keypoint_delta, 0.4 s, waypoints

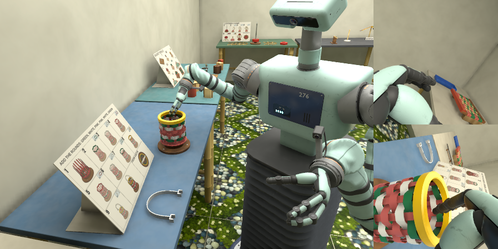R -77 476 1085, -45 89 4, -23 -8 -97, 81, tips 16 -16 101, 18 80 107, 3 97 104. L 163 346 355, -99 15 -8, -7 3 100, 81, tips 13 10 103, 18 -89 104, 3 -89 105. Base. Camera 641, -2 46 89, 100 5 0

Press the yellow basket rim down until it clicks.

R500493499496499487503502514t497517504i500496498m500483501 L500500500500500500500500500 B500500500
